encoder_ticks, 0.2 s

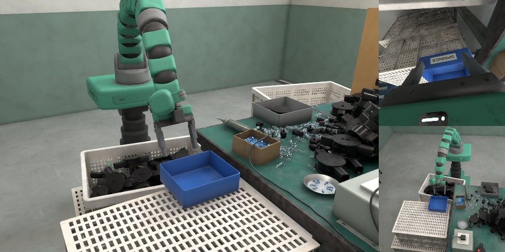R joints 17 17 -7 19 22 11 -23, 744 -96 31, 41 2 -91, -3 100 1, 91. Torso joints 187. Camera 1513 -467 473, -81 43 -40, 46 89 0
2239,2236,1973,2260,2297,2172,1787,91,187

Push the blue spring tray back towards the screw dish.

2239,2238,1972,2259,2297,2171,1788,91,187
